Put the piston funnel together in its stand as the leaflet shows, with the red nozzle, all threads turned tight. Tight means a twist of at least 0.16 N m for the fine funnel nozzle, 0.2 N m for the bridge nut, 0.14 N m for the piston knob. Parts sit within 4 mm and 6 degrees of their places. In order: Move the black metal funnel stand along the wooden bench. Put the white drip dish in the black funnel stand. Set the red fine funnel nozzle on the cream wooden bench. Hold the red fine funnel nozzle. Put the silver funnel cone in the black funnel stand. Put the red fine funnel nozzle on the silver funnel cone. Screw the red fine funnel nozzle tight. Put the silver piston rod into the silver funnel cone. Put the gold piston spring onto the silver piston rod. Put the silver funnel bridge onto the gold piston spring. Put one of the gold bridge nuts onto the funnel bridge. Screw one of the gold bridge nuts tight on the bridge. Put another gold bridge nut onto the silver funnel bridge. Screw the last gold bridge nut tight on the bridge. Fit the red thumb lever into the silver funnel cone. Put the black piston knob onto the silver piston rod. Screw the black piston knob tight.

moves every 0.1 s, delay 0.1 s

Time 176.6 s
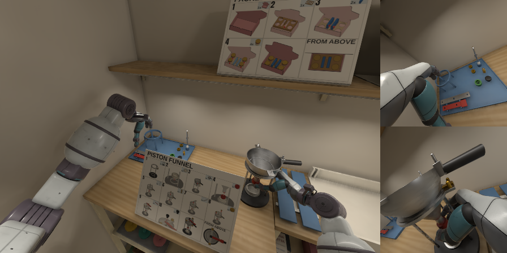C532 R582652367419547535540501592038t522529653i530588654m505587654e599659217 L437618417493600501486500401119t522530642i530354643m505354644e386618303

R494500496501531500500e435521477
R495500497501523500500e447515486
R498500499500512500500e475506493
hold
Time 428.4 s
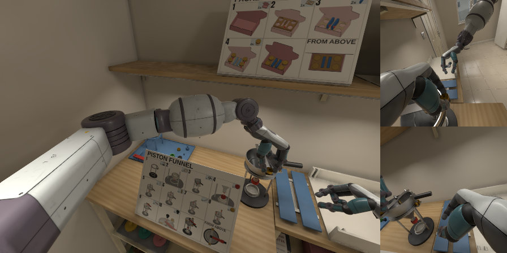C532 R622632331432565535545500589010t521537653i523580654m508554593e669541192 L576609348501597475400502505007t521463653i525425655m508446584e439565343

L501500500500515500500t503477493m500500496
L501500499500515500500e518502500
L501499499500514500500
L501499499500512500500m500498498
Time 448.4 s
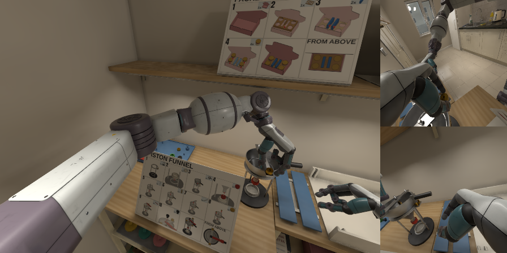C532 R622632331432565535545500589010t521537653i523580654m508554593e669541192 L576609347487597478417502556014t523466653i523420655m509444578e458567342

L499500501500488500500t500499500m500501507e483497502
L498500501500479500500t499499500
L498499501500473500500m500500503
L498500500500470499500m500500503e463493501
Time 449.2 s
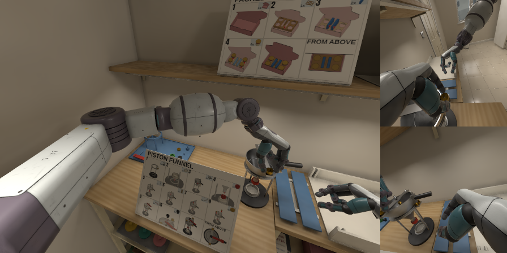C532 R622632331432565535545500589010t521537653i523580654m508554593e669541192 L576609348502597475400501498014t522466653i523419655m509445587e439562343

L500500499500491499500
hold
hold
hold
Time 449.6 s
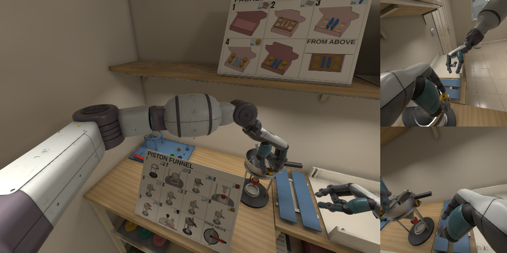C532 R622633331432565535545500589010t521537653i523580654m508554593e669541192 L576609348505597475401502486013t522466653i523419655m509446588e434560343

L500499501t499497500i500504500m499500505
Lt499500500i500505500
Li500505500
Lm500499501
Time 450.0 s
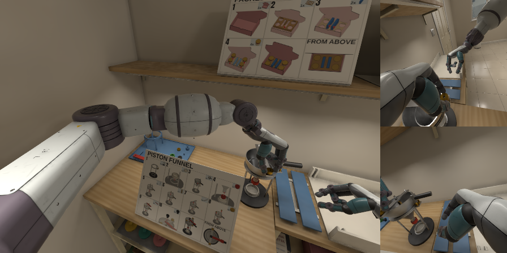C532 R622632331432565535545500589010t521537653i523580654m508554593e669541192 L576609348506597475401502486011t522466653i523422655m508446592e434560343

Lt501490498i502509497m500499499
Lt502481495i503518494m500500496
Lt502473492i504524491
Lm500500496
Li504524491m500500496
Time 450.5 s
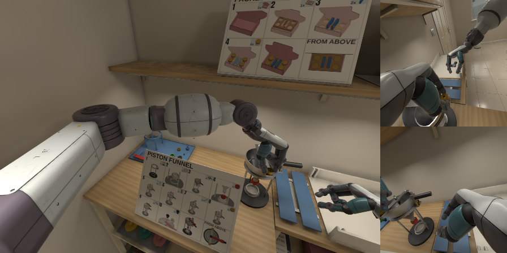C532 R622632331432565535545500589010t521537653i523580654m508554593e669541192 L576609348506597475401502486008t522463653i524424655m508446589e434560343

L500500500m500500496
Lm500500496
hold
Lm500500496
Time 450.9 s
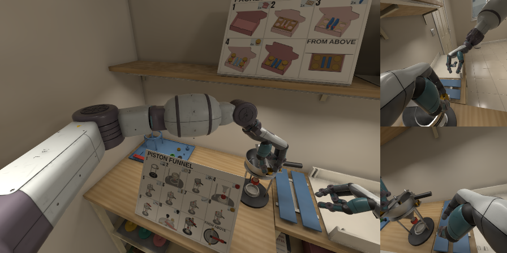C532 R622632331432565535545500589010t521537653i523580654m508554593e669541192 L576609348506597475401502486008t522463653i524424654m508445584e434560343

hold
L500500500500503500500m500500496
L501500500500508500500e507502501
L501500499500513500500m500499498
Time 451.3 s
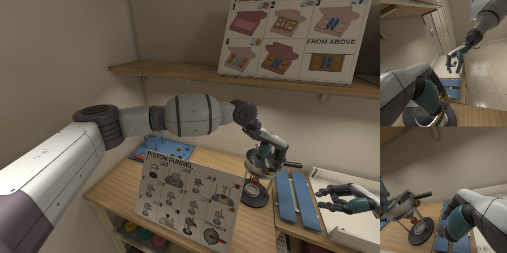C532 R622632331432565535545500589010t521537653i523580654m508554593e669541192 L576609348505597475401502489008t522463653i524424654m509445580e434560343

L501500500500517500500
L501500500500519500500
L502500499500520500500
L502500500500519500500
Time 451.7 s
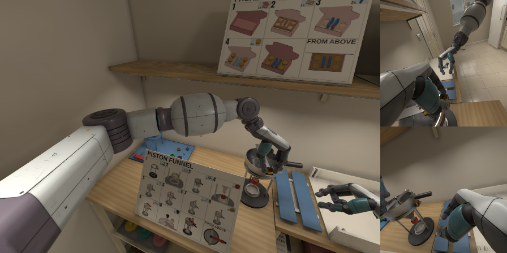C532 R622632331432565535545500589010t521537653i523580654m508554593e669541192 L576609348499597475401502512008t522463653i524425654m509445579e440564343

L502500500500519500500e524503500
L501500500500519501500
L502500500500520501500
L502500499499519500500
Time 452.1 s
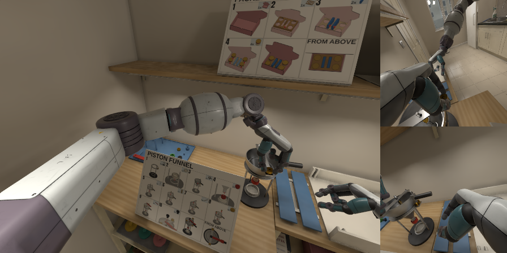C532 R622632331432565535545500589010t521537653i523580654m508554593e669541192 L576609348492597476408502538008t524463653i524425654m509445579e449566343

L502500499500516500500
L501500499500512501500
Lt496475491
hold
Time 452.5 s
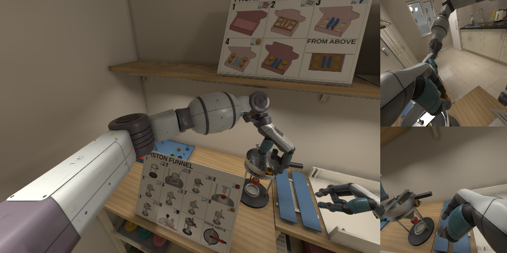C532 R622632331432565535545500589010t521537653i523580654m508554593e669541192 L576609347488597478417502556008t526463653i524425654m509445579e457567342

hold
Lt497487497i502512497
Lt500501500i500501500
Li500499500
Lt500501500
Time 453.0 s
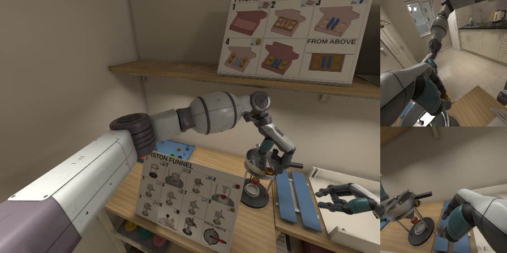C532 R622632331432565535545500589010t521537653i523580654m508554593e669541192 L576609347487597478417502556010t526465654i524424655m509445579e458567342

hold
Lt500501500i500499500
Li500498500
Lt500501499
hold
Lt498500500i499498500m500501503
Lt497499500i499498500m500500505
Lt496499500i499497500m500503507
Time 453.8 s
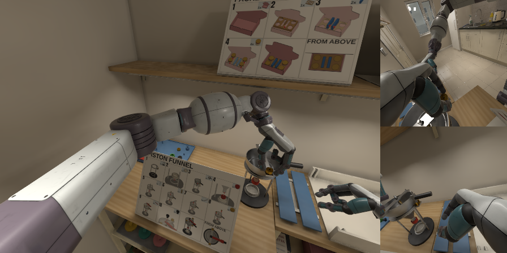C532 R622632331432565535545500589010t521537653i523580654m508554593e669541192 L576609347487597478417502556014t526467653i524421655m509445579e458567342

Lt497499500m500501508
Li500499500m500500506
L500500501500496500500m500498505e493497501
L499500501500488500500m500499503e483496502
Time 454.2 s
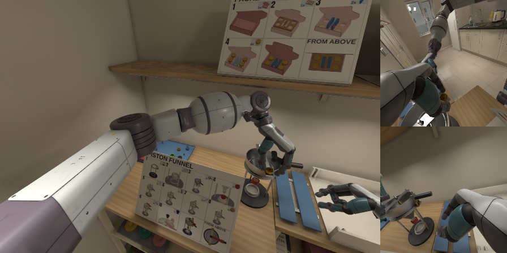C532 R622632331432565535545500589010t521537653i523580654m508554593e669541192 L576609347487597478417502556014t522466653i523418655m509447588e458567342

L499500501500480500500
L498499501500475500500
L498500501500472499500
L498500500500471499500e463490501
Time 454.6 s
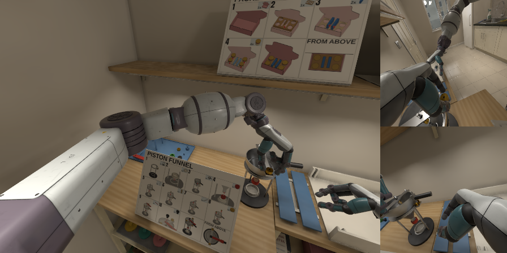C532 R622632331432565535545500589010t521537653i523580654m508554593e669541192 L576609348492597476406501535014t522466653i523418655m509446591e449565343

L498500500500470499500
L498499500500470500500
L498500500500472500500
L499499500501476499500m500500501
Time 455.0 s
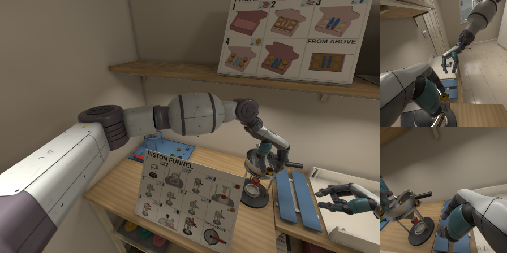C532 R622632331432565535545500589010t521537653i523580654m508554593e669541192 L576609348503597474400501494014t522466653i523418655m509446591e436560343

L499500500501483499500
Lm500500501e495490499
L500500500500498500500m500500501
hold
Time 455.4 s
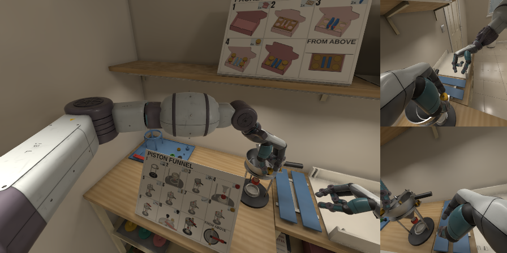C532 R622632331432565535545500589010t521537653i523580654m508554593e669541192 L576609348509597476405502470014t522466653i523418655m509446592e431554343

hold
L500501500
Lt500499500i500501500
Lt500495500i501504500
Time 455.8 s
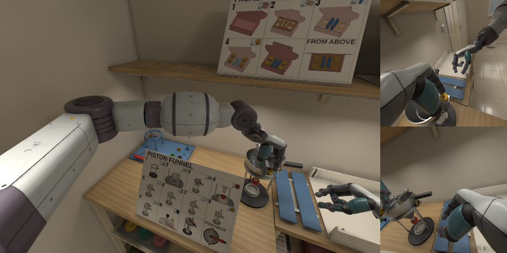C532 R622633331432565535545500589010t521537653i523580654m508554593e669541192 L576609348509597476405502470014t522466653i523418655m509446593e431554343

L500500501
Li500504500
Lt500501500i500504500
Lt500499500i499500500
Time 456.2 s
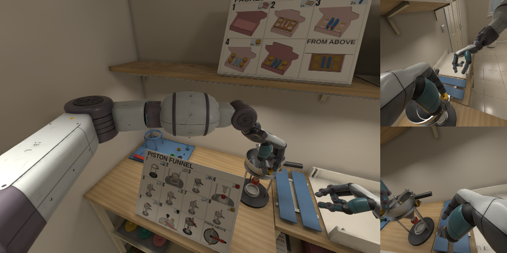C532 R622633331432565535545500589010t521537653i523580654m508554593e669541192 L576609348509597477405502470010t522464654i524422655m509446593e432554343

Lt501485496i502512496m500500498
Lt502471490i504525490m500501496
Lt504462485i507533485
Lm500500496
Li506533485m500500496
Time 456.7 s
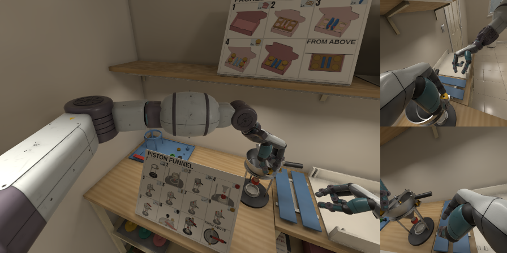C532 R622632331432565535545500589010t521537653i523580654m508554593e669541192 L576609348509597477405502470006t522462653i524424654m509447589e432554343

Lm500500496
Lm500500496
hold
Lm500500496
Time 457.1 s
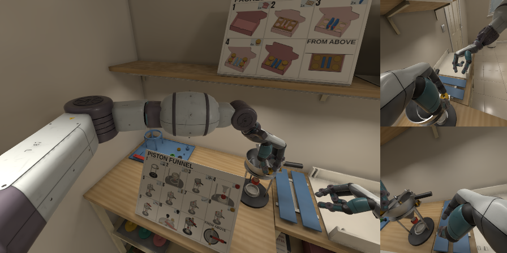C532 R622632331432565535545500589010t521537653i523580654m508554593e669541192 L576609349509597477405502469006t522461653i526424654m509446584e431554343

L501500500500505500500
L501500500500511500500m500499497
L501500499500515499500
L502499499500517499500
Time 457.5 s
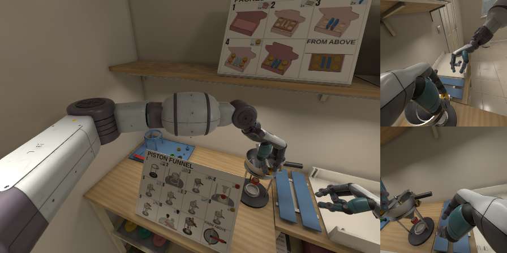C532 R622633331432565535545500589010t521537653i523580654m508554593e669541192 L575609349507597476402502478006t523461653i525424654m509446580e432555343

L502500499499519500500m500499498
L502499499499519500500
L502500498500519500500e518509501
L502499498500519500500
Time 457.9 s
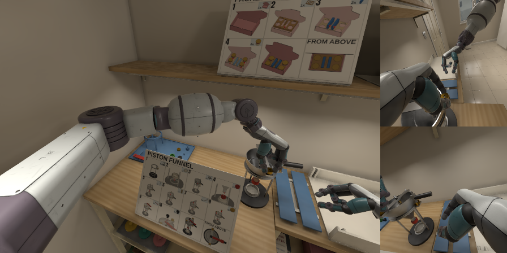C532 R622633331432565534545500589010t521537653i523580654m508554593e669541192 L576609348501597475400502503007t525461653i525424654m509444578e437562343

L502499498500520500500
L501499498500520500500
L501499497500519501500t498464485
L501499497500519501500e525501499
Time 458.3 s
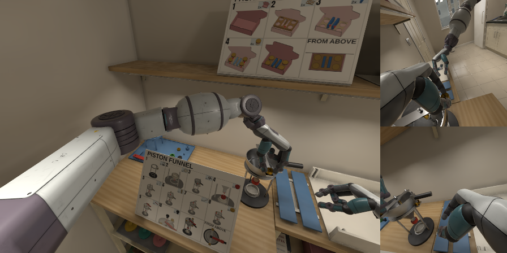C532 R622632330432565535545500589010t521537653i523580654m508554593e669541192 L576609348495597476404502529007t527461653i525424654m509444578e445565343

L501499497499517501500
L501499497500515500500
L500500497500509501500
hold
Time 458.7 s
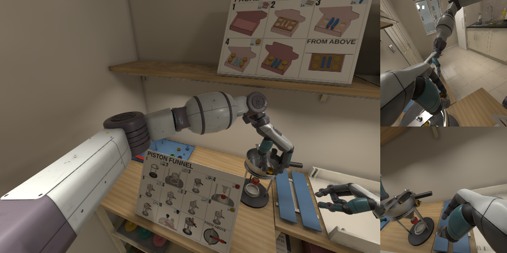C532 R622632331432565535545500589010t521537653i523580654m508554593e669541193 L576609347490597477413503549004t524459652i526425654m509444578e454566343

hold
hold
Lt500475491i502524490
L501501503500500500500t500491498i500509498
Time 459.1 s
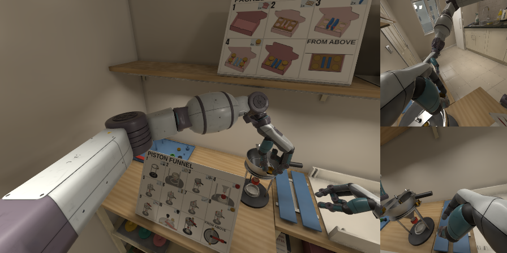C532 R622632331432565535545500589010t521537653i523580654m508554593e669541192 L576609347489597477413502550003t523458652i526426654m509444578e455566343

Lt500501500i501500500
Li501500500
Lt500500499i501500499
Lt499500499i500500499
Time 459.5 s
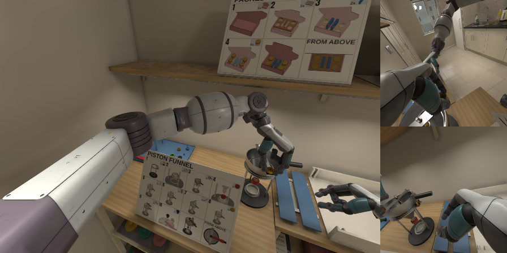C532 R622632331432565535545500589010t521537653i523580654m508554593e669541192 L576609347489597477414502550007t524461653i526424655m509444578e455566343

Lt499501499i500498499
Lt498505500i499495500m500501504
Lt497506501i498493501m500502508
Lt497506501i497493501m500501511
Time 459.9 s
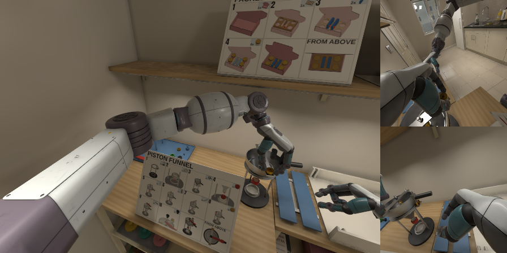C532 R622632331432565535545500589010t521537653i523580654m508554593e669541192 L576609348489597477413502550012t523465652i526420654m509445580e455566343

Lt499502501i498498501m500501509
L500500500m500499506
Lt500499500m500500503
Lm500499502
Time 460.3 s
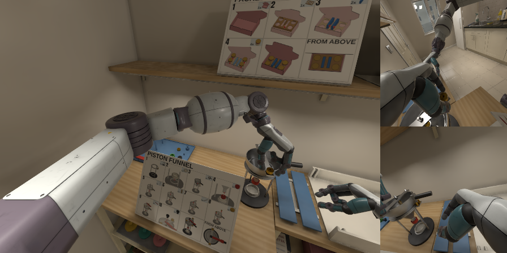C532 R622632331432565535545500589010t521537653i523580654m508554593e669541192 L576609348489597477413502550017t521468653i523416655m509446591e455566343

hold
Lt500499500i500501500
L500499500500497500500
L500499501500493500500
L500497501500488500500e484495502
L500497501500483500500
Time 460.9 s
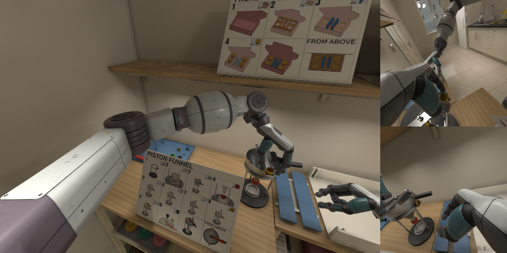C532 R622632331432565535545500589010t521537653i523580654m508554593e669541192 L576609348490597476410502544016t522467653i523417655m509445592e454566343

L500495501500480500500
L500495501500480500500
L500492501500480499500
L500491501500480499500e477484500
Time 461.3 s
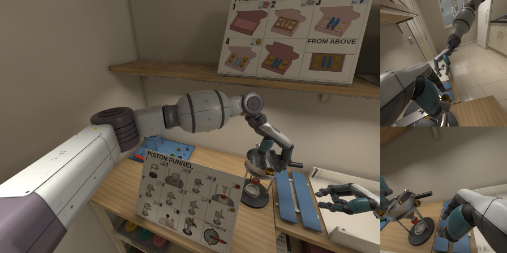C532 R622632330432565535545500589010t521537653i523580654m508554593e669541192 L577606348496597475402501519016t522467653i523417655m509445592e446563343

L499489501500480500500
L497488502500480500500
L489493508500481499500
L480497518499482498500
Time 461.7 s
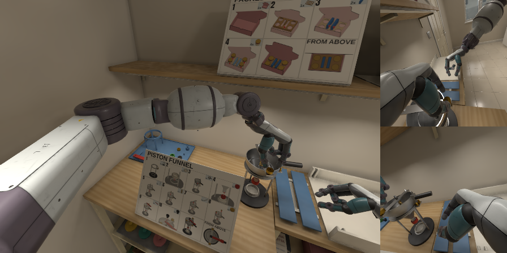C532 R622633331432565535545500589010t521537653i523580654m508554593e669541192 L576602349504597475400501490016t522467653i523417655m509445592e437555344

L469503530498483497500e462498495
L462508538497484496500e459505493
L458510543497485496500e458509491
L458510542496486496500e461510490
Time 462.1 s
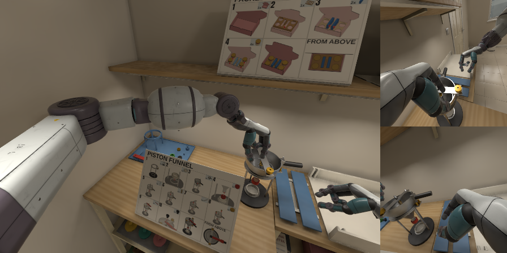C532 R622632331432565535545500589010t521537653i523580654m508554593e669541192 L564604362514595474406505467016t522467653i523417655m509445592e423554342

L458510541497486497500
L459510541497485497500
L459510541497485497500
L458511541497486496500e471508488
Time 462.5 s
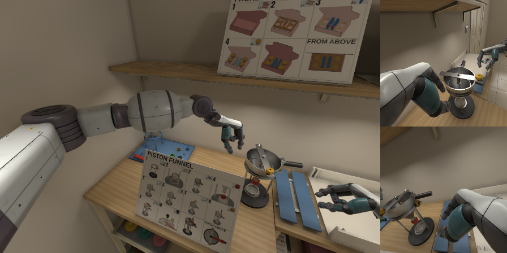C532 R622632331432565535545500589010t521537653i523580654m508554593e669541192 L547607379524593473415507448016t522467653i523417655m509445592e407558338

L458514541497486496500
L459515541497485497500
L461521539497485497500
L462524538497485497500e483510491
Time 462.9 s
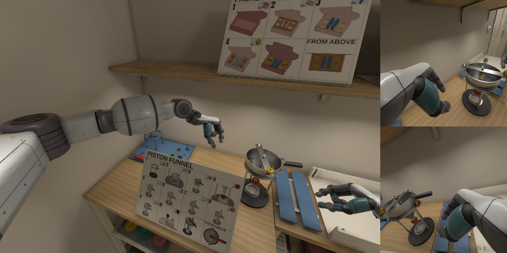C532 R622632331432565535545500589010t521537653i523580654m508554593e669541192 L531613396535590474428508431016t522467653i523417655m509445592e397562333

L463528537497486498500
L465530536498486498500
L466533535498486498500
L466533535498485498500e494512494
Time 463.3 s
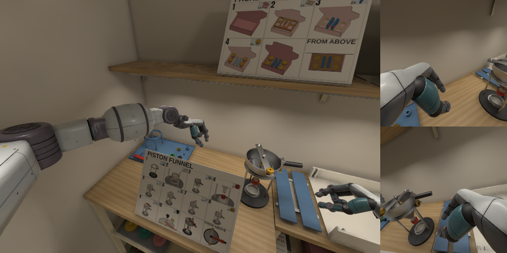C532 R622632331432565535545500589010t521537653i523580654m508554593e669541192 L517624411543588478443507418016t522467653i523417655m509445592e391568329

L466533534498486498500e496511496
L466533534498486498500e498512496
L466534534498486498500e501515497
L467532535498485498500e503514498
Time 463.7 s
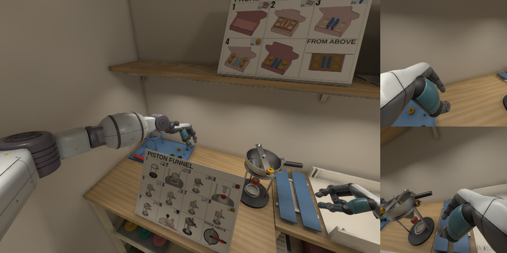C532 R622633331432565534545500589010t521537653i523580654m508554593e669541192 L503638425549585484460505408016t522467653i523417655m509445592e389573327

L467533535498485498500e506515499
L467535534498486498500e509516501
L467532535498486498500
L469531533498486498500
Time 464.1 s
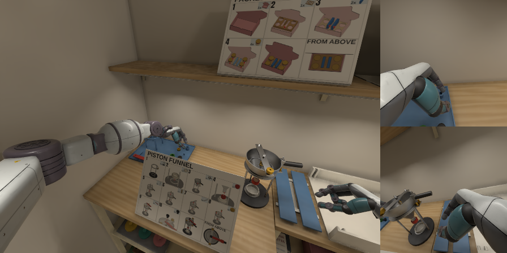C532 R622632331432565535545500589010t521537653i523580654m508554593e669541192 L489651440555583491479503402016t522467653i523417655m509445592e392580327

L476525526499489499500
L484517518500492500500
L492507510500496500500
hold
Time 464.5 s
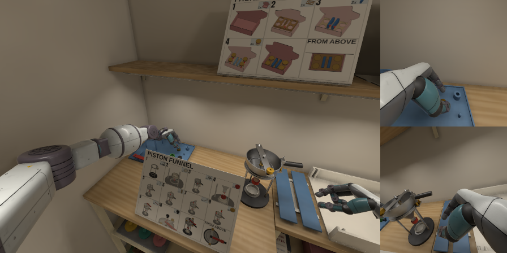C532 R622632331432565535545500589010t521537653i523580654m508554593e669541192 L480660450557582496493501400016t522467653i523417655m509445592e396586327

hold
hold
hold
hold
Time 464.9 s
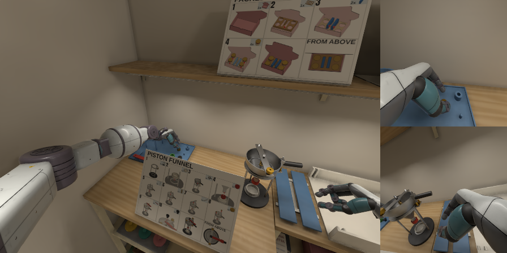C532 R622632331432565535545500589010t521537653i523580654m508554593e669541192 L480660450557582496493500400016t522467653i523417655m509445592e397586328

L500503500
L500506499
L500511498
L499514499
L499515499
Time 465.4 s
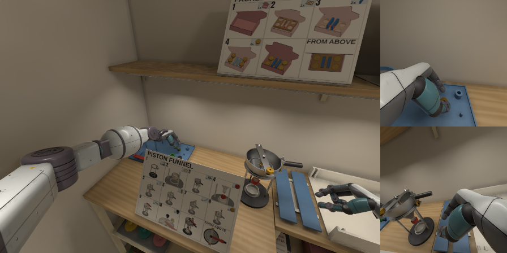C532 R622632331432565535545500589010t521537653i523580654m508554593e669541192 L480663450557582496493500400016t522467653i523417655m509445592e398588327

L499513500
L500509500
L500506500
L500503500
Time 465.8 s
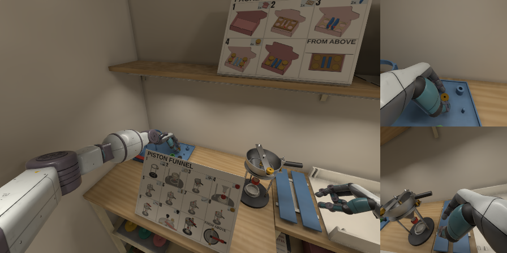C532 R622632331432565535545500589010t521537653i523580654m508554593e669541192 L480668450557582496493500400016t522467653i523417655m509445592e399591327

hold
hold
hold
Lt499499500i500503500
Lt499495500i500506500
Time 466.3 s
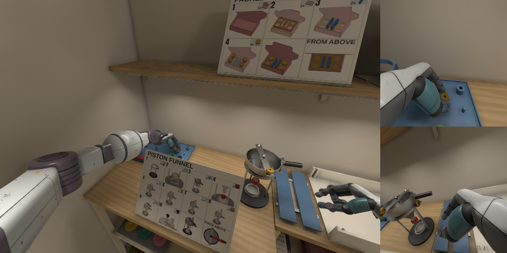C532 R622633331432565535545500589010t521537653i523580654m508554593e669541193 L480668450557582496493500400015t523467653i523417655m509445592e400592327

Li500507500
Lt499495500i501507500
Lt499493499i500501499
Lt499495499i501505499
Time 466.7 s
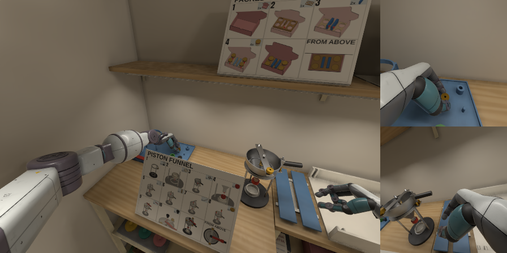C532 R622632331432565535545500589010t521537653i523580654m508554593e669541193 L480668450557582496493500400011t523465654i524423656m509445592e400592327

Lt499493498i501506498m500500496
hold
Lm500500496
Lm500500496
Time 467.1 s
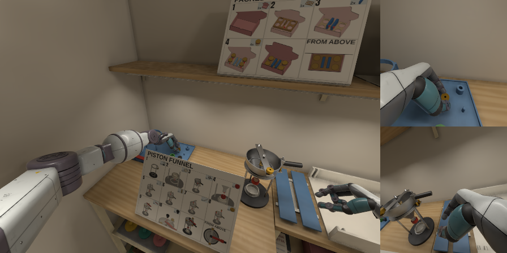C532 R622632331432565535545500589010t521537653i523580654m508554593e669541193 L480668450557582496493500400010t523465654i524424655m509445589e400592327

Lm500500496
hold
L501500501m500500497
L501496501e497494501
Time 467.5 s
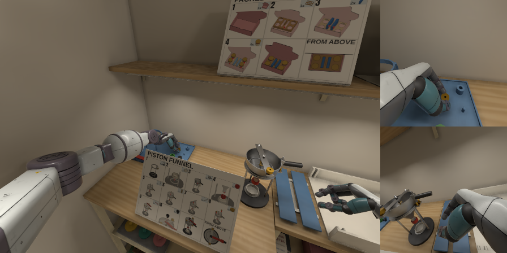C532 R622632331432565535545500589010t521537653i523580654m508554593e669541193 L480668450557582496493500400011t522466654i524424655m509445585e400592327

L501488501e495489502
L500482501t501494499i500504499e493487501
L500483500t502494499m500500501e494489500
L499490499
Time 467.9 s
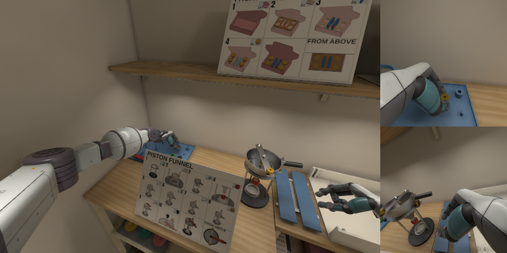C532 R622632331432565535545500589010t521537653i523580654m508554593e669541192 L480663450557582497493501400010t521464653i524424655m509445583e398588327

Lm500500502
hold
hold
hold
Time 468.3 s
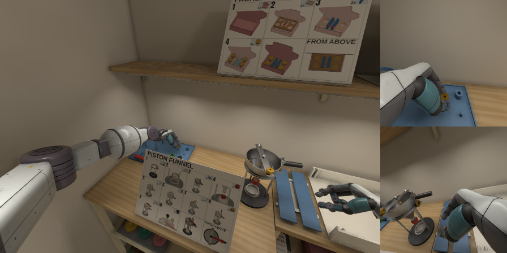C532 R622632331432565535545500589010t521537653i523580654m508554593e669541192 L480661450557582497493501400010t522464653i523423655m509445585e397586327

L506494496500499500500
L513486492499498500500
L523475486498496500500
L530468482497495500500
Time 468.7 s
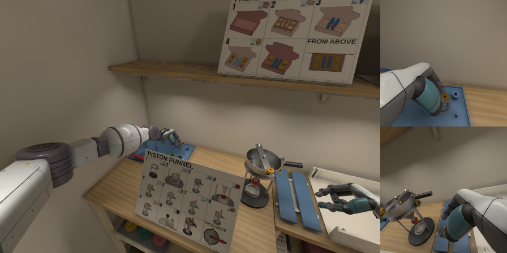C532 R622632331432565535545500589010t521537653i523580654m508554593e669541192 L483657448558582497495500400010t522464653i523423655m509445585e396584328

L535464479496494500500
L537463478496494500500e498468506
L537463477496494500500e501473506
L537462478496494500500t502494499i501506499
